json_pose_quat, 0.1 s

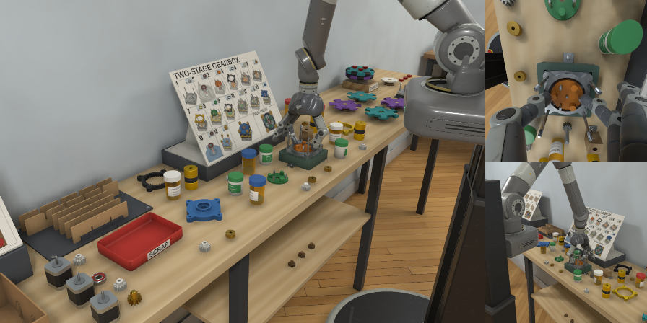R 450 -140 67, -1 1 -100, 94 -35 -2, 52, tips 0 -39 176, 30 99 175, 0 36 177, -30 99 175. Base. Camera 221 1211 647, 28 -85 -44, -95 -32 1
{"arm": {"position": [0.450, -0.140, 0.067], "rotation": [0.007, -0.820, -0.572, 0.004], "gripper": 0.052, "thumb": [0.000, -0.039, 0.176], "index": [0.030, 0.099, 0.175], "middle": [0.000, 0.036, 0.177], "ring": [-0.030, 0.099, 0.175]}, "base": [0.000, 0.000, 0.000]}

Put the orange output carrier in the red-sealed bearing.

{"arm": {"position": [0.450, -0.140, 0.065], "gripper": 0.050, "thumb": [0.000, -0.040, 0.176]}}
